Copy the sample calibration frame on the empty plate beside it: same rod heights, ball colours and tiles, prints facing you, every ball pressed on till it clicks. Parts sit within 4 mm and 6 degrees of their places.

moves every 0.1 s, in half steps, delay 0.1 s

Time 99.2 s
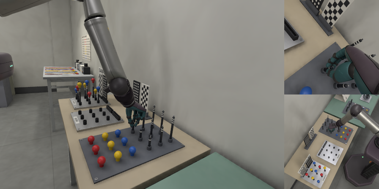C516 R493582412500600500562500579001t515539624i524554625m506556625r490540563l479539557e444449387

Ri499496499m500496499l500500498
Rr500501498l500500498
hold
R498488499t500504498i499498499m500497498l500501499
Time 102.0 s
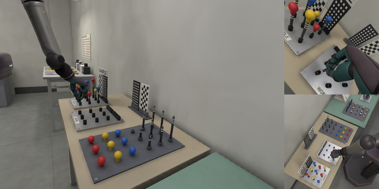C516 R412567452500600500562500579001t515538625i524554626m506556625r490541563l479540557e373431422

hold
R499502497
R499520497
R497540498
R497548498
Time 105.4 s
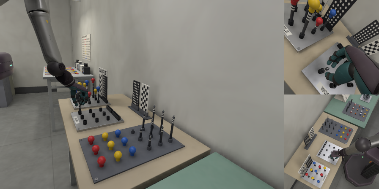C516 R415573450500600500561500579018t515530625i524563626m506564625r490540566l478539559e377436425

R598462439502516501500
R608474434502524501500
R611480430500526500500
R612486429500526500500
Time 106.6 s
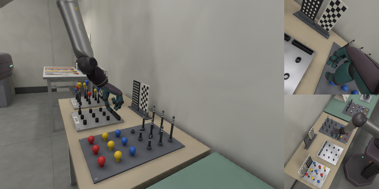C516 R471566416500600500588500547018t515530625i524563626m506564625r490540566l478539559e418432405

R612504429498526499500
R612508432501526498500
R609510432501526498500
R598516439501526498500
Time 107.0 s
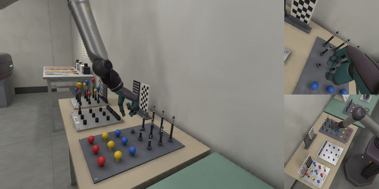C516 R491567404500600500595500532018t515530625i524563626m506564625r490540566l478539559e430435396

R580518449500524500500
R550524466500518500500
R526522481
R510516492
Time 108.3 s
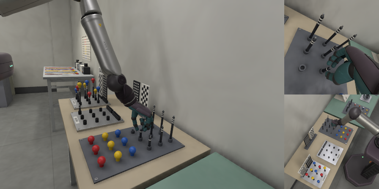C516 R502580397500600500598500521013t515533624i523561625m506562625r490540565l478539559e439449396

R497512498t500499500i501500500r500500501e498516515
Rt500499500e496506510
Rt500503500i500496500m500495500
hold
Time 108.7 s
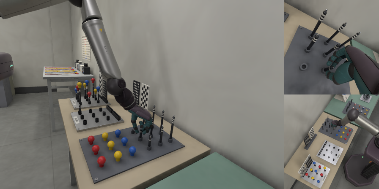C516 R502582397500600500598500521012t515533624i524560625m506561625r490540566l478539559e439451397

Rt500504500m500495500
Rt500503500i500496500m500495500
Rt500503500i500496500m500495500
Rt500504500i500496500m500495500
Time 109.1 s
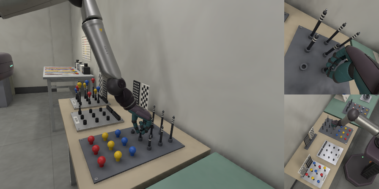C516 R502582397500600500598500521003t515537624i524555625m506555626r490540566l478539559e439451398

Rt500501500i499500500m500499500
Rt500505498i499499499m500498498r500500498l501501499
Rt500507498i499498499r500500497l501501497
Rt500508498i499496499m500496498
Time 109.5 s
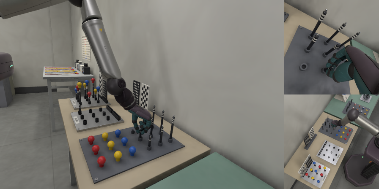C516 R502582397500600500598500521001t515538624i524555625m506554625r490540565l479539558e439451398

Rt500506498r500500497
Rr500500497l500500498
Rl500500498
Rr500500497l500500498
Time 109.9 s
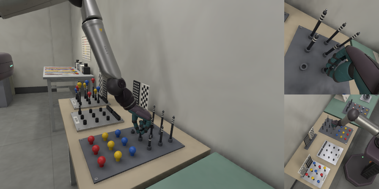C516 R502582397500600500598500521001t515538624i524554626m506554625r490540561l479540555e439451398

R499496497r500501498l500501498
R499480497t500505499m500497499
R497460501t500504499i500498499m500498499l500501500
R481440514r499501501l500500501
R465432532500498500500t500504499
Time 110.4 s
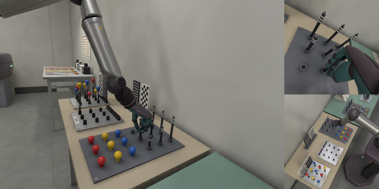C516 R502578397500600500598500521001t515537624i524554625m506554626r490541559l479541554e437446397

R443438556500488500500t500503499r500500502l500499502
R427450574500478500500i499499500
R414462583500470500500
R411470588500468500500r500500501l501500501
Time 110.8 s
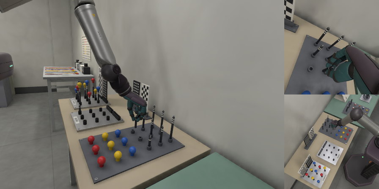C516 R492568407500600500596500528002t515537624i524554626m506554625r490541561l478540556e427437401

R409476587500466500500
R411480588500466500500
R410482590500466500500r500500501
R408486589500466500500
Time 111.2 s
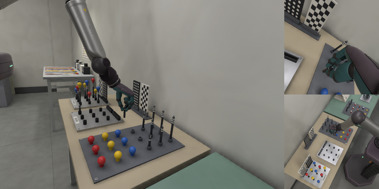C516 R477564423500600500588500547002t515537624i524555626m506554625r490541562l479540556e417432406

R408488589502466501500
R409492587502466501500e450492527
R411496588502468501500
R411502588500468500500
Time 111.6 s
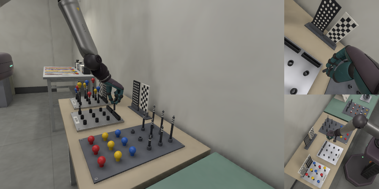C516 R462563439500600500577500564002t515537624i524555626m506554625r490541563l479540557e408430411

R420510577500468500500
R434516562500468500500
R458520540502476501500
R477522518
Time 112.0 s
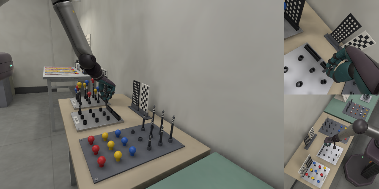C516 R449565452500600500564500577002t515537624i524555626m506554625r490541563l479540557e403432415

R491516506
R496508500500500500500
hold
hold
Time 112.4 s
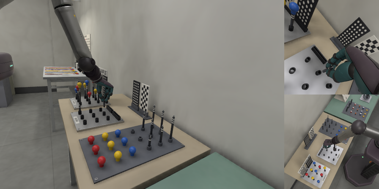C516 R447567454500600500561500579002t515537624i524555626m506554625r490541563l479540557e404434417

hold
R500520500
R499540502
R499550502
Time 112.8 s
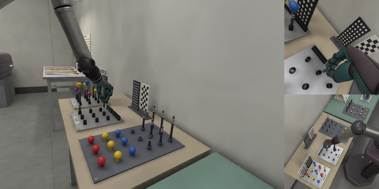C516 R447570454500600500561500579002t515537624i524555626m506554625r490541563l479540557e404436418

R498542499
R499534497
R499532494
R500528496
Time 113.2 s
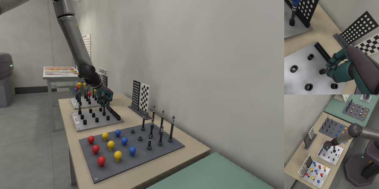C516 R447577454500600500561500579002t515537624i524555626m506554625r490541563l479540557e405443421

R499522497
R499512497
R499506497
hold
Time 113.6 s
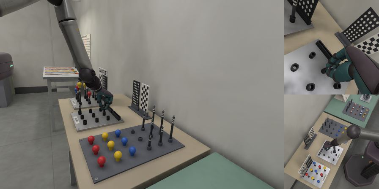C516 R447581454500600500561500579002t515537624i524555626m506554625r490541563l479540557e405446423

hold
Rt500502500m500499500
Rt500501500i500499500
Rt500499500i500501500m500501500
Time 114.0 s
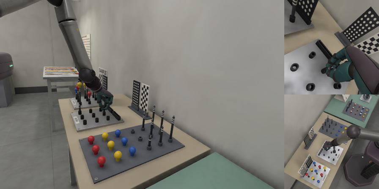C516 R447581454500600500561500579002t515537625i524555626m506554626r490541563l479540557e405446423

Rt500497500i500504500m500504500
Rt500495500i500506500m500506500
Rt500492500i500510500m500510500r500500501l500500501
Rt500496500i500506500m500507500r500500502l500500502
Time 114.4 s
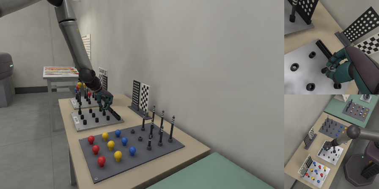C516 R447581454500600500561500579013t515532625i524560626m506560625r490541563l479540557e405446423

Rm500504500
Rr500500502
Rr500499501l500499501
hold
R499496497
R499494497
R499476497
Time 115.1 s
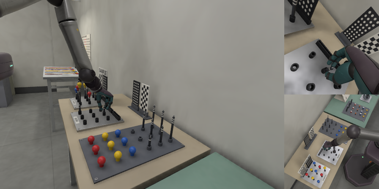C516 R447581454500600500561500579018t515530625i524564626m506564625r490540566l479539559e405445423

R502456494
R516434479
R533424459500502500500
R556432434500510500500e535440442
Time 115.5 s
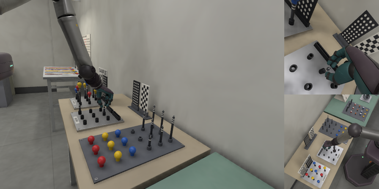C516 R448573453500600500561500579018t515530625i524564626m506564625r490540566l479539559e407437417

R572448416500518500500e541454443
R584466402500526500500e546472446
R590476399500528500500e552482448
R593484395500530500500e555490447
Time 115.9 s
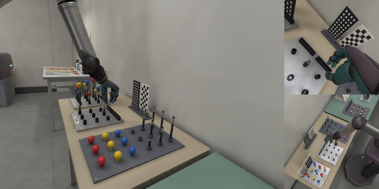C516 R461565439500600500569500572018t515530625i524564626m506564625r490540566l479539559e414431407

R593488395500530500500e557496448
R593494395500530500500e557502448
R592496397500530500500e555506447
R590500396500528500500e555510447
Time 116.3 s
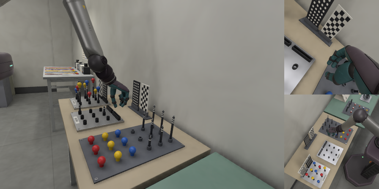C516 R477563421500600500581500559018t515530625i524564626m506564625r490540566l479539559e424430398

R590504396500528500500
R591506394500528500500
R591512394500530500500
R591516394500530500500
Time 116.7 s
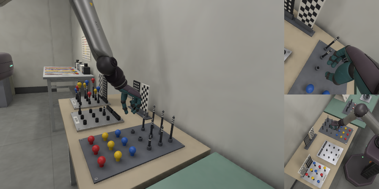C516 R492564403500600500590500544018t515530625i524564626m506564625r490540566l479539559e434433388

R588520399501530498500
R577524412501530498500
R563526426499528497500
R540528452498520499500
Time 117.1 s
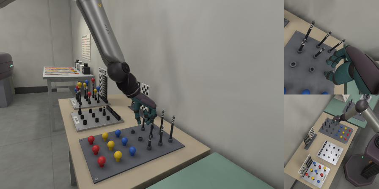C516 R507568387500600501596500527018t515530625i524564626m506564625r490540566l479539559e442438379

R522526473
R506518490
R500508496
hold
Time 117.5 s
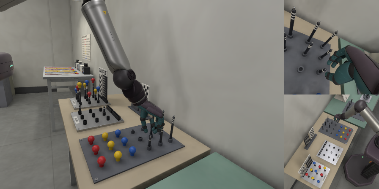C516 R511572382500600500598500521018t515530625i524564626m506564625r490540566l479539559e444442379

hold
R500524500
R500550500t500502500i500498500m500499500
R500560500t500506498i500496499m500497499r500500499l500500499
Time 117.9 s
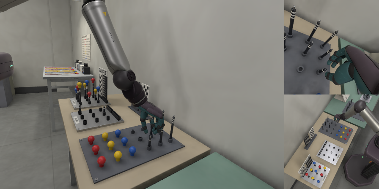C516 R511574382500600500598500521018t515530625i524564626m506564625r490540566l479539559e445445381

R498548499t500501500i500499500m500499500r500500501l500500501
R498526499i500499500m500498500
hold
R498502499m500499500
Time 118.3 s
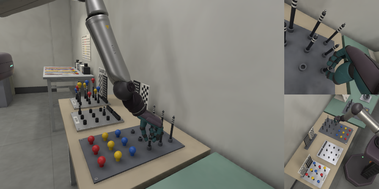C516 R511582382500600500598500521014t515532624i524562626m506562625r490540566l478539560e447451383

Rt500505500i500494500m500495500
hold
Rt500506500i500494500m500495500
Rt500505500i500494500m500495500
